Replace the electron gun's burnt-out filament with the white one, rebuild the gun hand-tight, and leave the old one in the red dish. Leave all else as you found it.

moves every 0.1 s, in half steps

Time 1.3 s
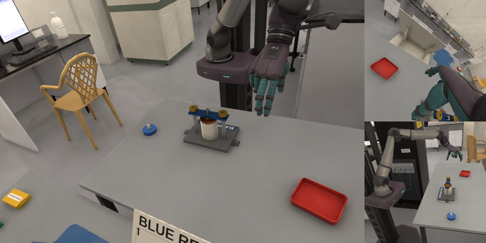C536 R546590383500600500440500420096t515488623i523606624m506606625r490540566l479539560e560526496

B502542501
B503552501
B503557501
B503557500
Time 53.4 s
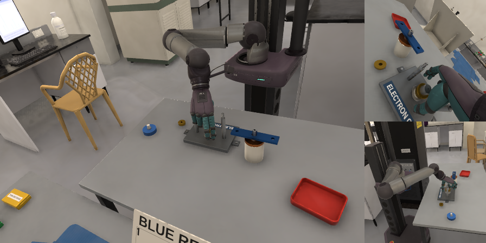C536 R503633416500600500497500400080t515500624i524595626m506594625r490540566l479539559e475588527

Re500480500
Re500486500
hold
hold
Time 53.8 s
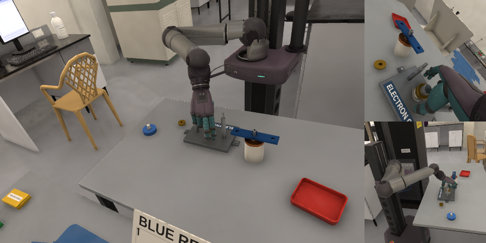C536 R503633415500600500497500400080t515500624i524595626m506594625r490540566l479539559e475585527

hold
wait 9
R502500502e500500500
Re500496500
hold
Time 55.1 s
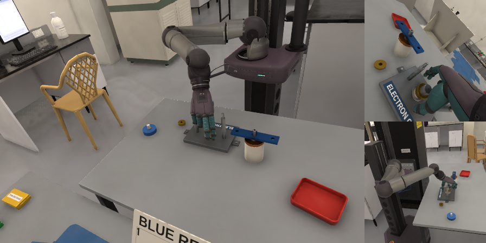C536 R503633415500600500497500400080t515500624i524595626m506594625r490540566l479539559e475585528

Re500496500
hold
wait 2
R502494500
R502486500e498488498
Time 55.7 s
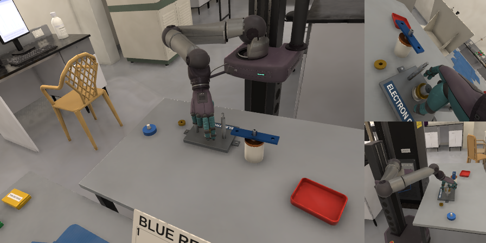C536 R503633416500600500497500400080t515500624i524595626m506594625r490540566l479539559e475584528

R502474500e498476500
R502460502e500460500
R502448502e500450500
R502438502e500440500
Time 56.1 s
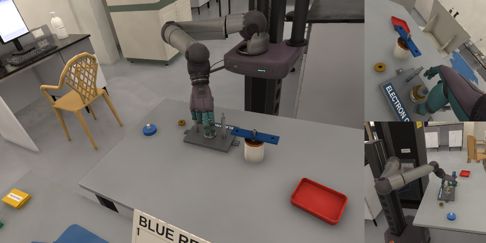C536 R503628415500600500497500400080t515500624i524595626m506594625r490540566l479539559e475579528

R502430500e498434498
R502432500e498434498
R502434500e498436498
R502440502e500442500
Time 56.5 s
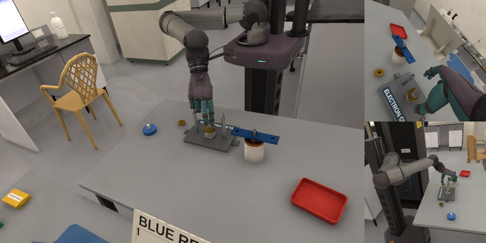C536 R504617415500600500497500400080t515500624i524595626m506594625r490540566l479539559e475568527

R502442502e500444500
R502442502e500444500
R502440502e500442500
R502440500e498440498
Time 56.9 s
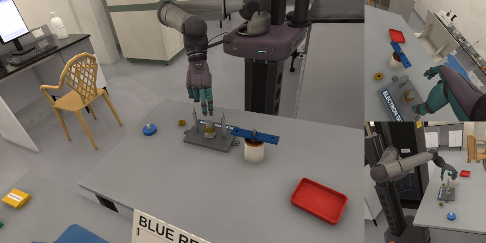C536 R503606416500600500497500400080t515500624i524595626m506594625r490540566l479539559e475558528

R502442500e498440498
R502440500e498440498
R500440502e500442500
R500440502e500442500
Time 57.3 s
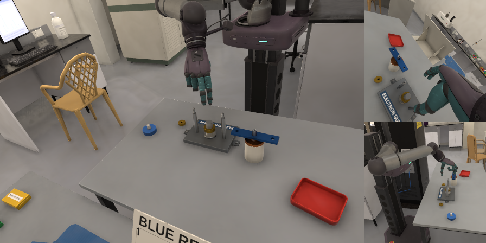C536 R503596415500600500497500400080t515500624i524595626m506594625r490540566l479539559e475548527

R502440502e500442500
R502440502e500442500
R502442500e498442498
R502450500e498446498
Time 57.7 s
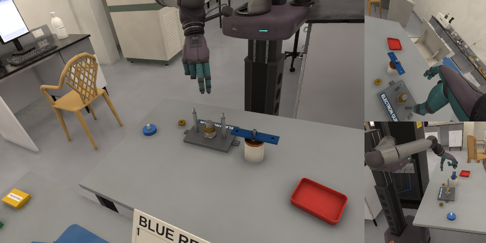C536 R503586416500600500497500400080t515500624i524595626m506594625r490540566l479539559e475538528

R502460500e498456498
R502474502e500472500
R502486502
hold
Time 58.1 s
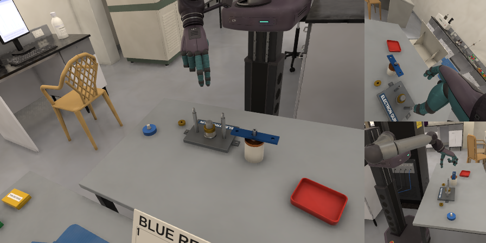C536 R503581415500600500497500400080t515500624i524595626m506594625r490540566l479539559e475532528

hold
R502508502500504500500
R502524502500508500500
R502550502500512500500
R502572500500514502500e501542494
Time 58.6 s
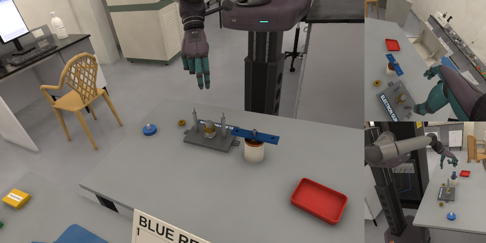C536 R503584416501600500494500400080t515500624i524595626m506594625r490540566l479539559e475533528

R504596501500514502500e503560492
R504610501500514500500e505572495
R502620502500512500500e509576497
R502624502500510500500e512580498
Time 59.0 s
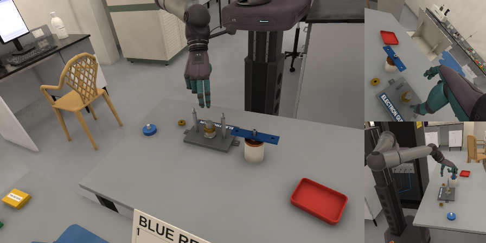C536 R503602415501600501485501401080t515500624i524595626m506594625r490540566l479539559e475544527

R502624502e516580500
R502622502e518576501
R504608503e518566501
R502590502e518556501
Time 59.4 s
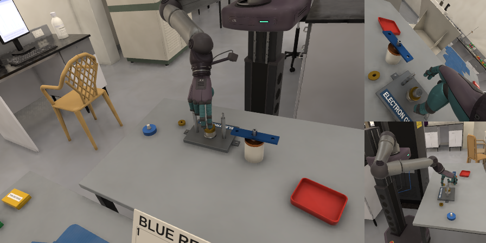C536 R503623416501600500483501401080t515500624i524595626m506594625r490540566l479539559e478557526

R502564502e514540500
R502542500e508526499
R502520500
hold
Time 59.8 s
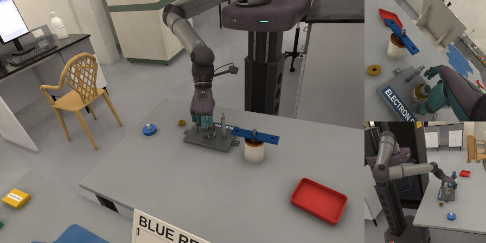C536 R503632416500600500483500401080t515500624i524595626m506594625r490540566l479539559e480563526

hold
hold
Re489474492
Re474432472
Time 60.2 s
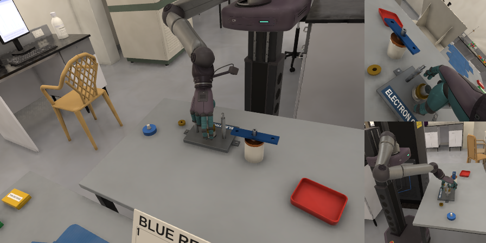C536 R504632416500600500483500401080t515500624i524595626m506594625r490540566l479539559e480562526

Re463390450
Re464368434
Re473366427
Re484372421
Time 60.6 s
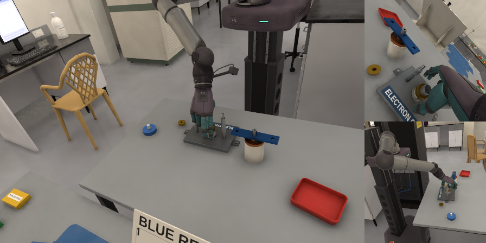C536 R503632415500600500483500401080t515500624i524595626m506594625r490540566l479539559e474543517

R502498502e497382417
Re504392418
Re512404421
Re518414422
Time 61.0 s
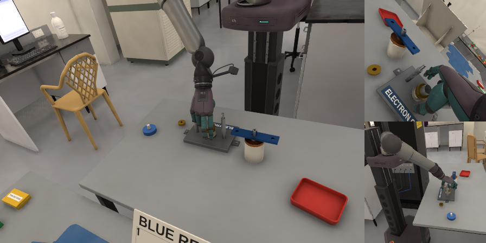C536 R503632416500600500483500401080t515500624i524595626m506594625r490540566l479539559e474524503

Re521422426
Re528430425
Re529438432
Re533444430
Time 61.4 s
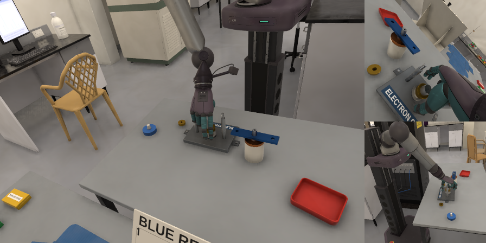C536 R503632416500600500483500401080t515500624i524595626m506594625r490540566l479539559e477512491

Re535448432
Re539452431
Re543456432
Re545460432
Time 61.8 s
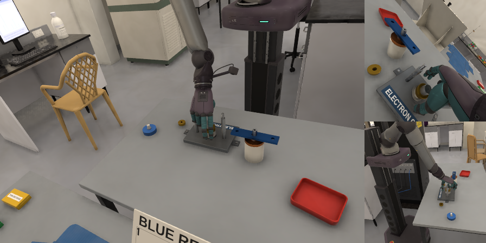C536 R503632416500600500483500401080t515500624i524595626m506594625r490540566l479539559e483503480

Re549464433
Re543472442
hold
hold
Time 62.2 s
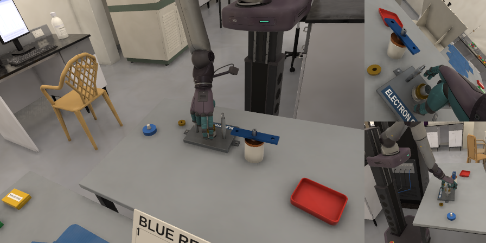C536 R504632415500600500483500401080t515500624i524595626m506594625r490540566l479539559e490498471

hold
hold
R495500493498516502500
R488502484498530502500
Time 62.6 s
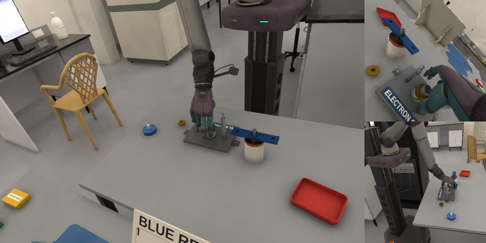C536 R503632415500600500479500402080t515500624i524595626m506594625r490540566l479539559e491498470

R471502475500528502500
R458500469
R457498465500506500500
R468498461
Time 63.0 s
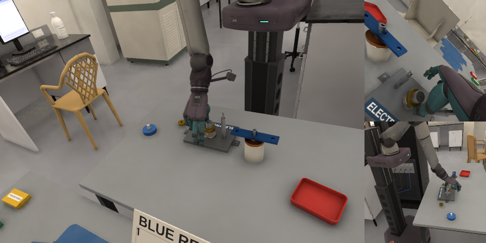C536 R497633410500600500469500405085t514494623i524595626m506594625r490540566l479539559e494498465

R484496457
R501496456t502507501
R518498460
R529498470t508507501
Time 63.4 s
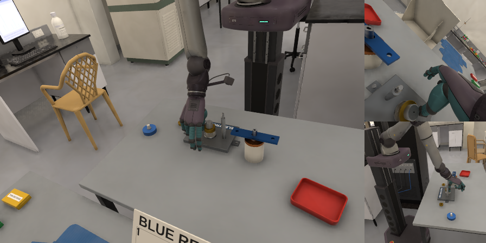C536 R495632404500600500469499405081t507498623i524595626m506594625r490540566l479539559e495499462

R539500484t511505501
R543500496t514502501
R543502513t515497501
R537502526t512491501
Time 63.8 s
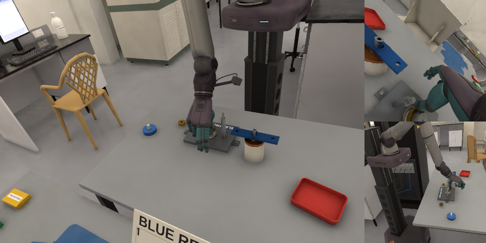C536 R501632401500600500469499405069t519510625i524595626m506594625r490540566l479539559e499498458

R523504536t507488500
R508502540t501487499
R492500539t496488499
R481500533t494489499
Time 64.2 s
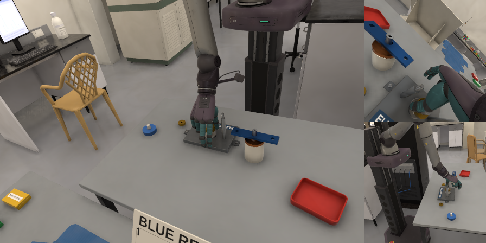C536 R503632407500600500469500405081t527498625i524595626m506594625r490540566l479539559e498497459

R468498521t493492499
R462498510t491497499
R462498494t490502500
R468498481t488508501
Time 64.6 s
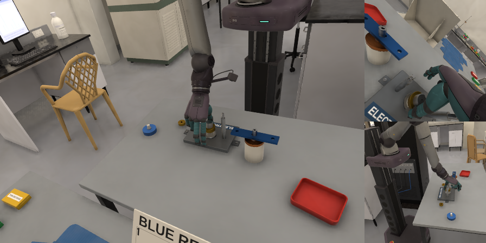C536 R499633409500600500468500405093t524487622i524595626m506594625r490540566l479539559e495498463

R479496468t487512501
R490496458t490515502
R512498461t499514501
R527498472t504510501
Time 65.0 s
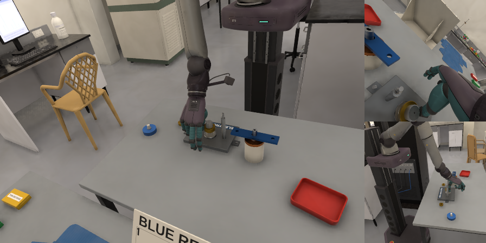C536 R495632403500600500469500405081t505498623i524595626m506594625r490540566l479539559e496498462

R537498485t507507501
R539500498t510503502
R539500512t511498502
R533502525t512493501
